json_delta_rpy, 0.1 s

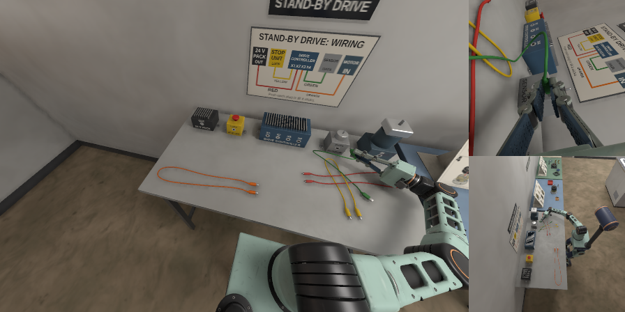R 564 -276 83, 50 87 -4, 4 2 100, 12. Base. Camera -7 154 642, 59 16 -79, 25 -97 0

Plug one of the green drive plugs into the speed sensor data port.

{"arm": {"position": {"x": 3.0, "y": 12.2, "z": -9.3}, "grip": 0.00}}
